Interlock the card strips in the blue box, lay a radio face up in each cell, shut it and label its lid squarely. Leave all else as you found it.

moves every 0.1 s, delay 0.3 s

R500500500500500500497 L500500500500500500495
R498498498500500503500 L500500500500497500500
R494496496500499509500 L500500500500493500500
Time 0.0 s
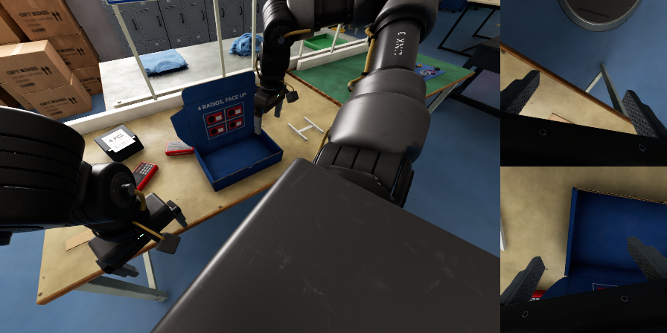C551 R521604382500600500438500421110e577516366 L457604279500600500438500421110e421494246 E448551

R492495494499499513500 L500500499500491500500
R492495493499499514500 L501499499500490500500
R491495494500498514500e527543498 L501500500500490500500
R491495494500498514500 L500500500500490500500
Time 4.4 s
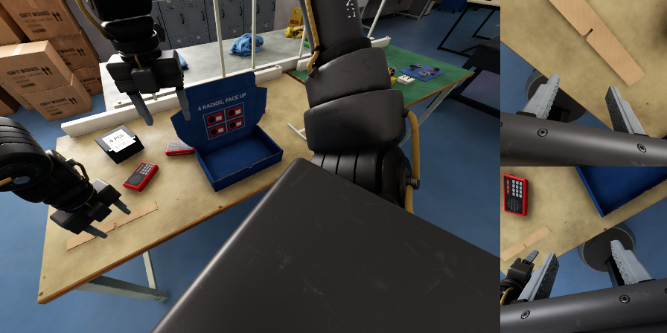C551 R459565336500600500598500521070e520489352 L413623299501600500541500591062e395525246 E448551

L484507507500467500500
L483507507500467500500
L483507508500467500500
L485506507500471501500
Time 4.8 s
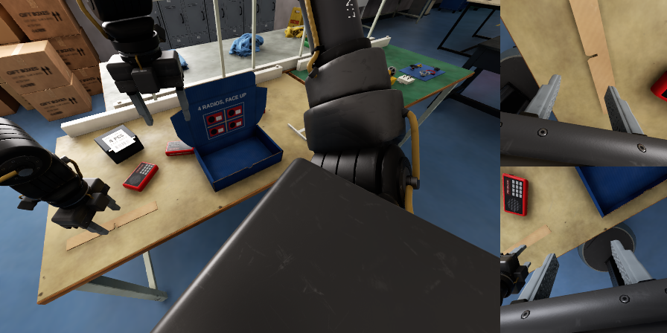C551 R459565336500600500598500521070e520489353 L405626303501600500487500599059e393533247 E448551

L492504504500482501500
L497501501
hold
hold
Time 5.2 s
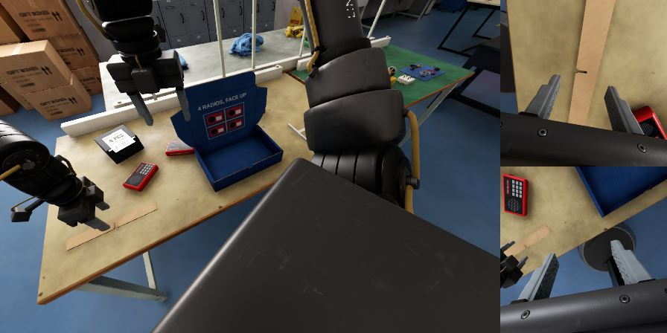C551 R459566336500600500598500521070e520489352 L399628305500600500450500587059e393538248 E448551

L504508503
L508516506500500500495e506509508
L508522506e506512508
L505522504
L503520501
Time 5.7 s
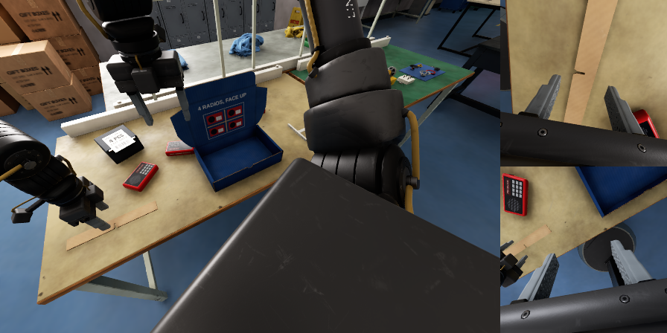C551 R459565336500600500598500521070e520489352 L400630306500600500450500586059e393539249 E448551

L501514500
L500507500
L500502500
hold
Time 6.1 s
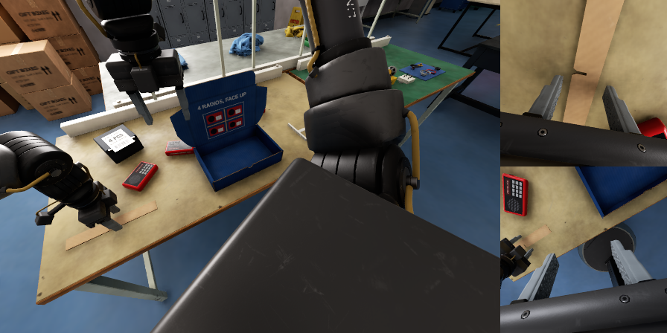C551 R459565336500600500598500521070e520489352 L402639307500600500450500586054e395545252 E448551

hold
L500501500
L500502500
hold
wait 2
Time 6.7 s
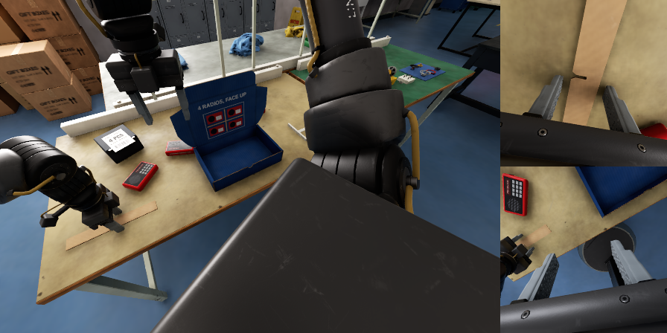C551 R459565336500600500598500521070e520489352 L402640307500600500450500586054e395546252 E448551

L500501500500500500478
hold
hold
R500500500
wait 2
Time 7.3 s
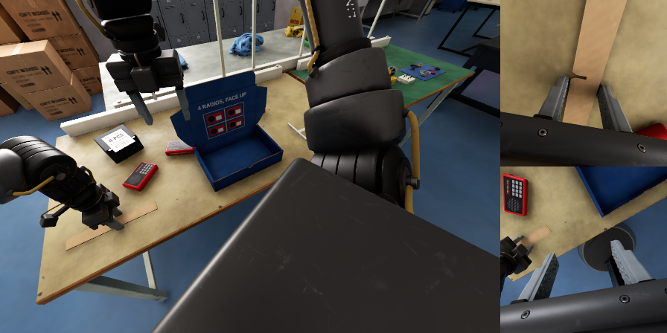C551 R459565336500600500598500521070e520489352 L402640307500600500450500586035e395546252 E448551

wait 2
R487509485500502504495e494496495 L500482500
R474517471500504509484e487499496 L500464500
R469518462500507517500e489506503 L501454499500499499500
R469514459499510524491e494510508 L504457496498497498500
R469513457498511527500e489508503 L510459496493489493500e512470503
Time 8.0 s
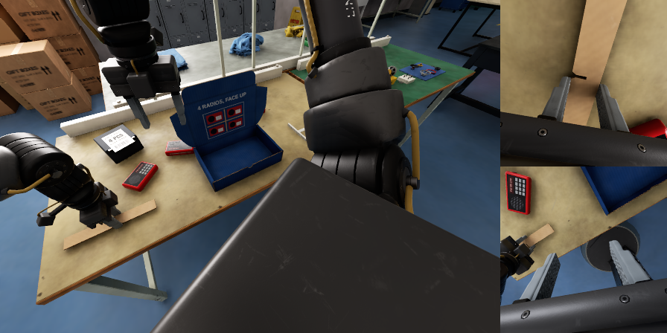C551 R454569330494600500598506518054e517488351 L402633307500600500450500586035e395541250 E448551

R469514455498511526492 L517461494488481487500e521470510
R469514453499510525500 L520463493486477484500e523474511
R468513451499510524491 L519463492485476484500e521481510
R468512451499510524500 L518466492485476484500e518486509
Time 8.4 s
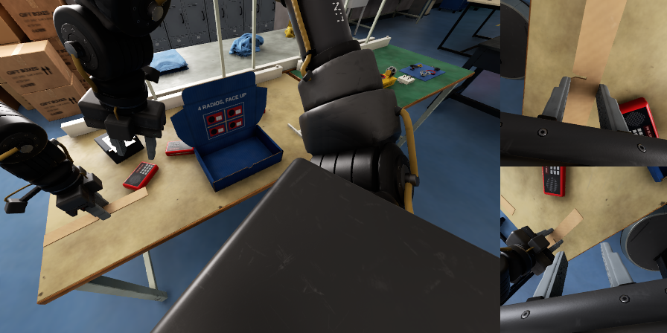C551 R441575313461592503592539504037e510491351 L406616306510599492438513577035e399528251 E448551

R471511455499508522500 L518468494486477483500e513490506
R482507471499505515500 L517469496488477482500e503495500
R494502489 L515471498490477481500e489500491
L512477501492476479500e478508485
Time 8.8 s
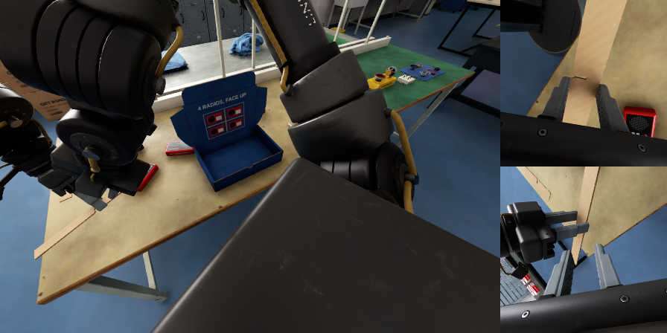C551 R428581293434574509574567492028e488489331 L414601303538590480422543547035e407522255 E448551

L507484503493478481500e471516482
L501491502496486487500
hold
hold
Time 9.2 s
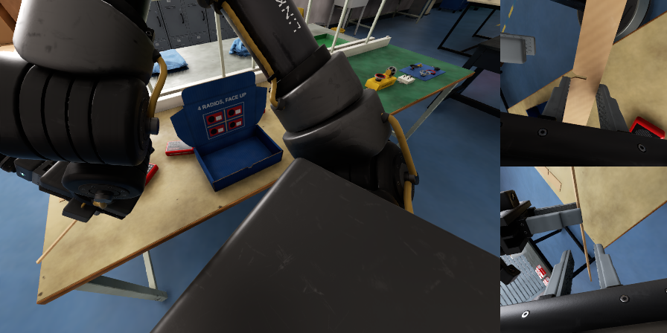C551 R427581291430571510570571490028e484488326 L418592303564576486426565518035e402522251 E448551

hold
hold
hold
R488509501
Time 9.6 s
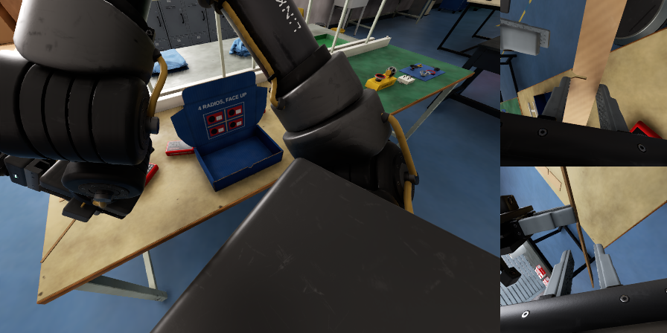C551 R427581291430571510570571490028e484488326 L419590303570570490430571510035e397525248 E448551

R478519503
R474524504
R477522504
R487514502
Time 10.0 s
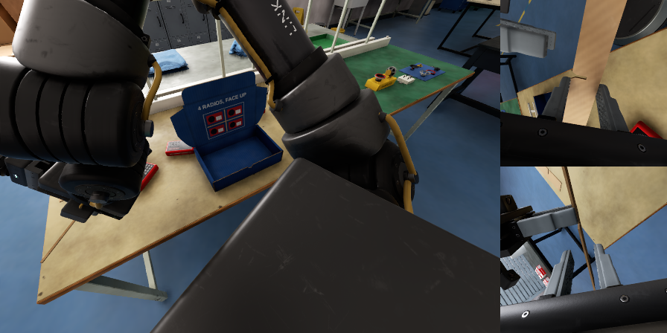C551 R422585292430571510570570490028e480493329 L419590303570571490430571510035e397525249 E448551

hold
hold
R501499500500500501472
hold
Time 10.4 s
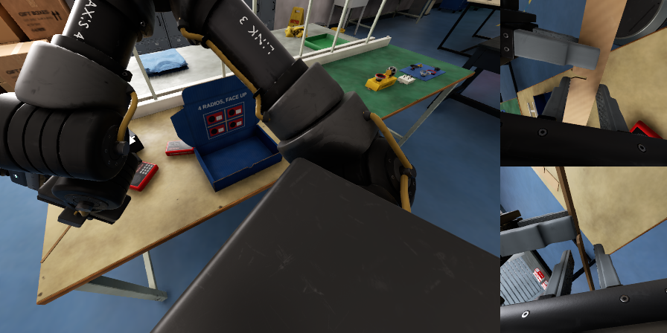C551 R416591292430571510570570490028e476501330 L419590303570570490430571510035e397525248 E448551

hold
hold
hold
hold
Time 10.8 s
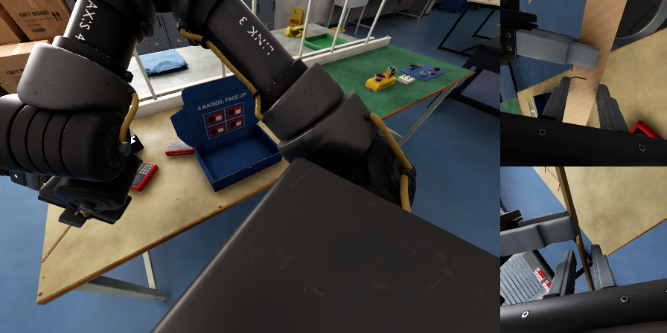C551 R416591292430571510570571490014e476501330 L419590303570570490430571510035e397525248 E448551

hold
hold
L500500500500500500519
hold
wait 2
